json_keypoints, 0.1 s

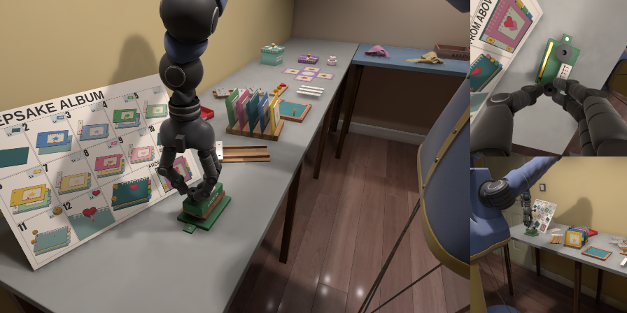R 609 119 93, 0 0 -100, -96 -28 0, 15, tips 0 -20 176, 15 17 178, -15 17 178. Base. Camera 303 552 509, 36 -77 -54, -90 -43 1
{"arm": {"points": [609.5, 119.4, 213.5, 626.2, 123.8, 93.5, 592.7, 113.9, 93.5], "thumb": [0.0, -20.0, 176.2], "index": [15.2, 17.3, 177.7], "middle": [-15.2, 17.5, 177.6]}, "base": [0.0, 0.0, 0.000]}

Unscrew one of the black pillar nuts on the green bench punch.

{"arm": {"points": [608.5, 120.5, 213.5, 616.0, 126.9, 93.5, 601.1, 113.3, 93.5], "thumb": [0.0, -14.0, 174.1], "index": [15.2, 12.3, 175.7], "middle": [-15.2, 12.3, 176.4]}}
